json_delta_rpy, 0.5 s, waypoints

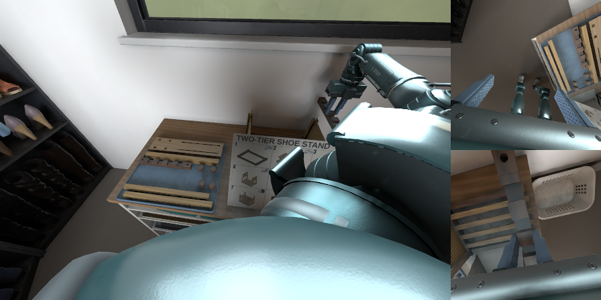R 199 -759 258, 0 0 -100, -77 -64 0, 25. L 526 169 436, 0 0 -100, 0 -100 0, 110. Base. Head -42 47. Camera 89 -54 611, 51 -46 -73, -67 -74 0

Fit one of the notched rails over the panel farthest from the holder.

{"right": {"position": {"x": -18.8, "y": 23.6, "z": -27.7}, "rotation": {"roll": 0.3, "pitch": 0.0, "yaw": 0.0}, "grip": 0.00}, "left": {"position": {"x": -0.1, "y": 0.3, "z": 0.3}}, "base": {"forward": 0.2, "left": 0.2, "turn_left": 0.0}}
